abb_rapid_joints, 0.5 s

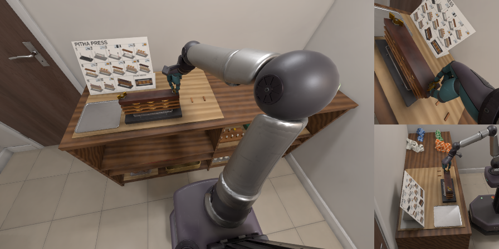R joints 24 17 36 92 5 40 -26, 573 107 171, 0 0 -100, 86 50 0, 12, tips 15 28 124, 15 66 126, 6 43 75, -10 40 66, -22 39 59. Torso joints 543. Base. Camera 16 140 600, 60 -11 -80, -17 -98 0
MoveAbsJ [24.4,16.9,36.3,92.1,5.5,39.6,-25.8], vmax, fine, tool0;
g_MoveTo 11.6;
Set_thumb [14.9,28.1,124.2];
Set_index [15.0,66.0,125.5];
Set_middle [6.3,43.4,74.7];
Set_ring [-9.6,39.8,65.7];
Set_little [-21.6,39.4,59.5];
Set_torso [542.6];
Set_base [0.0,0.0,0.0];

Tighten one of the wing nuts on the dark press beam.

MoveAbsJ [11.7,13.3,25.4,94.7,-9.4,36.1,5.3], vmax, fine, tool0;
g_MoveTo 8.6;
Set_thumb [18.7,29.8,123.8];
Set_index [14.1,64.0,125.6];
Set_middle [6.3,43.2,74.7];
Set_ring [-9.7,39.8,66.2];
Set_little [-21.0,39.4,59.4];
Set_base [-0.2,0.0,0.0];
